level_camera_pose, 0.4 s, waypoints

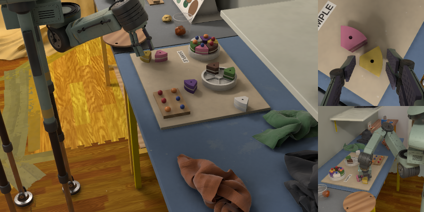R -83 852 1581, 33 88 -33, -70 0 -71, 55. Base. Camera 911, -2 59 81, 100 3 0
R479713645533588467430500429055 B500500500

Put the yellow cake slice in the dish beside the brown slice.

R480713645533588467430500429034
